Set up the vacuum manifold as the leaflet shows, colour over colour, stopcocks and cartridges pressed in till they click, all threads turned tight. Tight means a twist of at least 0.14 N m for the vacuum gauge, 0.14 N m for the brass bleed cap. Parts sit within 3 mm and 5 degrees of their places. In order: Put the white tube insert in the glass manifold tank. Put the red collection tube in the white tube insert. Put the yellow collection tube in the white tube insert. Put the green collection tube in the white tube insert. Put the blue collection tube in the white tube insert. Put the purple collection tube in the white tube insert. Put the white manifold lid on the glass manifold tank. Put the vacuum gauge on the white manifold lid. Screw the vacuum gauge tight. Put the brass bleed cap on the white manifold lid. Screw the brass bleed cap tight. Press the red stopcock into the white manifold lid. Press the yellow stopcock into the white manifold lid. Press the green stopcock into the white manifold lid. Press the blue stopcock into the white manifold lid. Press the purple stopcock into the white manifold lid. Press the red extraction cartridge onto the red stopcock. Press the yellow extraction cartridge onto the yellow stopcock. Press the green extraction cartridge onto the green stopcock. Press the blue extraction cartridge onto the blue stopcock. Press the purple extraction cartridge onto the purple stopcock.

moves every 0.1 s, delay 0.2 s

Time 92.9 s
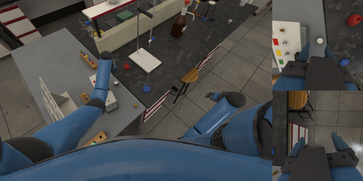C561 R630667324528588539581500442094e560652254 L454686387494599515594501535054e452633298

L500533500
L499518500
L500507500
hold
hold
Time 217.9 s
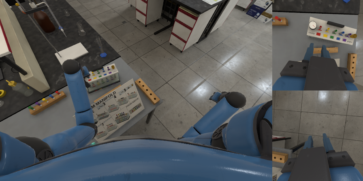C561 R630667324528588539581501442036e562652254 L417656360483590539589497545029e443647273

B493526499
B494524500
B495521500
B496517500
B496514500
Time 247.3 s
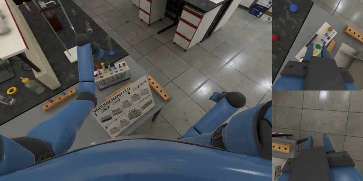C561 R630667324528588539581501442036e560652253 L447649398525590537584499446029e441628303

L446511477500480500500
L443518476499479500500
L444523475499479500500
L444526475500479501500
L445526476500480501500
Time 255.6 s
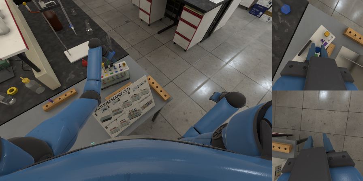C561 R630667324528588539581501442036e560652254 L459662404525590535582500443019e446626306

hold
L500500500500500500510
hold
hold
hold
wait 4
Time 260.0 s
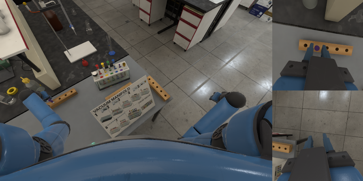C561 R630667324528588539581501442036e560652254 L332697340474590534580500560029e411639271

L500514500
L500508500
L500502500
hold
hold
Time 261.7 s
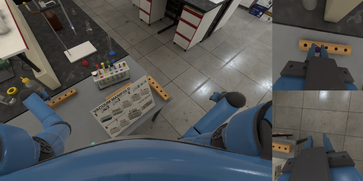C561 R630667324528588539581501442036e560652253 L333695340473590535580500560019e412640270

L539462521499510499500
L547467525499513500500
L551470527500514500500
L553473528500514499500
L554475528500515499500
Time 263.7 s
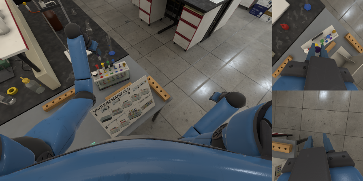C561 R630667324528588539581501442036e560652253 L443632396515590540593500464019e439626305

L540513520501511500500
L532525516501508499500
L522537511500506499500
L514547506500504500500
L507545503501502500500
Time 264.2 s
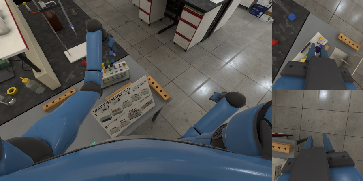C561 R630667324528588539581501442036e560652253 L465639407524590536584500446019e449618313

L502536501
L500524500
L499511500
L499504499
hold
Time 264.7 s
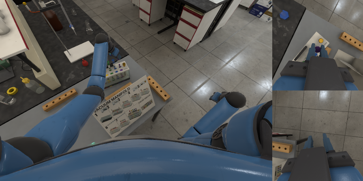C561 R630667324528588539581501442036e560652253 L469658409525590536582500443019e451622310

hold
hold
L499503499500500499500
L499506499
L500509499499500499500
L500510500
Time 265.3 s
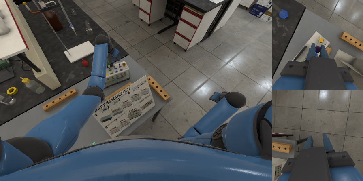C561 R630667324528588539581501442036e560652253 L468659408525590536582499443019e450623309

L500514499
L500517499
L500513500
L500507500
L500504500
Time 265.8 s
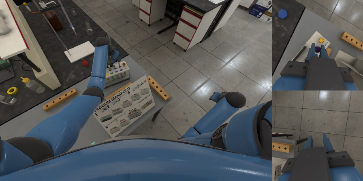C561 R630667325528588540581501442036e560652255 L468662409526589537582499443019e450623310

L500501500
hold
L500500499
hold
hold
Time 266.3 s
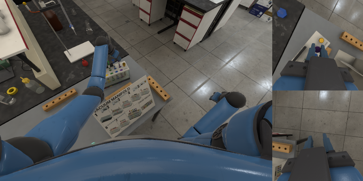C561 R630667324528588539581501442036e560652253 L469662408526590535582498443019e450623309

L500500499500500500510
hold
hold
hold
hold
hold
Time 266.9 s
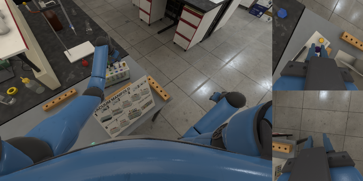C561 R630667324528588539581501442036e560652253 L469662408526590536582499443019e450623308

L500497500
L500486500
L499474500
L495470496500498500500
L489473489500496500500
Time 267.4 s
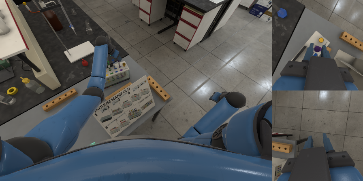C561 R630667324528588539581501442036e560652253 L469659408526590535582499443029e450623309

L476481477500492500500
L464489466500487500500
L457496459500484500500
L454502456500483500500
L454505456500483500500
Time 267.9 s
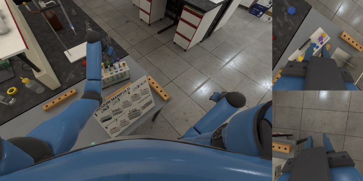C561 R630668324528588539581501442036e560652253 L458647399521590539589499454029e447628303

L454507456500483500500
L454508456500483500500
L454507456500483500500
L454507456500483500500
L454507456500483501500
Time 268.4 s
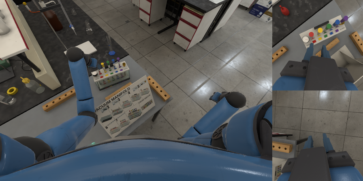C561 R630667324528588539581501442036e560652253 L433649374508589545599499485029e440642283

L453507456500483501500
L453508455500482500500
L454508455500482501500
L454507455500483501500
L453507455500483501500
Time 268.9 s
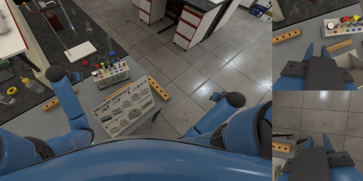C561 R630667324528588539581501442036e560652254 L410652352494589546599499515029e438649265

L453508455500483501500
L454509455500483501500
L454512455500482501500
L456516457500483501500
L461520461500485501500
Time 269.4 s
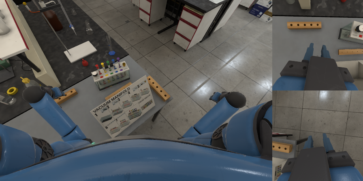C561 R630667324528588539581501442036e560652253 L382657325478588542588499548029e439651252

L472521473500490501500
L485520485499494501500
L494512493
L498504498500499500500
hold
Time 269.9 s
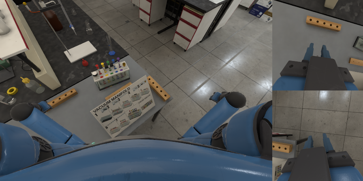C561 R630667324528588539581501442036e560652254 L364667308468588536574500567029e442652246

hold
hold
hold
hold
hold
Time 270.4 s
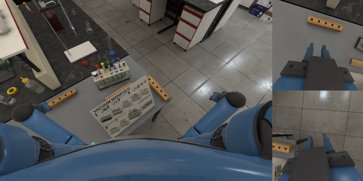C561 R630667324528588539581501442036e560652253 L364668307468588535574500568029e442652246

hold
hold
hold
hold
hold
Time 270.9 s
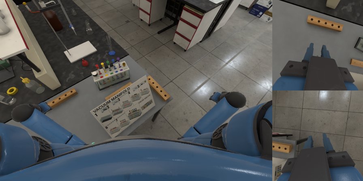C561 R630667324528588539581501442036e560652253 L364668307468588535574500568029e442652246

done
